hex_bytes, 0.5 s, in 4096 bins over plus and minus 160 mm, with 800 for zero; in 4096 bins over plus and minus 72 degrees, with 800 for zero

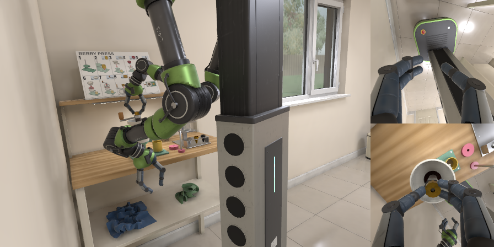R -264 122 1111, 0 99 16, 100 -1 8, 21, tips 0 -20 144, 12 18 146, -12 18 146. L -146 382 774, 25 97 -2, 81 -20 54, 34, tips 0 26 145, 12 -25 146, -12 -25 146. Base. Camera 1255, -1 18 98, 100 7 0

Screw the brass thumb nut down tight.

80180780A858805620CBA800774821800862815800877817800800800800800800BBA800800800800800800800800800800800800
